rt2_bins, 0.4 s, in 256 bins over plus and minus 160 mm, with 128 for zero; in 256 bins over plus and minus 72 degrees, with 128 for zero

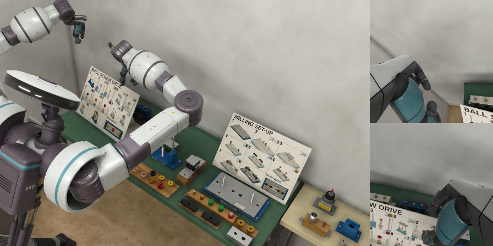R 721 168 1143, -12 30 -95, 95 -25 -20, 44, tips 21 26 153, 30 90 155, 5 90 154. L 768 554 1231, 1 0 -100, -84 -54 -1, 16, tips 24 -33 133, 25 -84 135, 9 -54 93. Base. Camera -432 -896 2150, 66 40 -63, 56 -83 6

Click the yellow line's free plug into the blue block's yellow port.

1 128 128 128 128 128 128 160 128 128 128 128 128 128 128 128 128 128 128 128 128 128 128 221 128 128 128 128 128 128 128 128 128 128 128 128
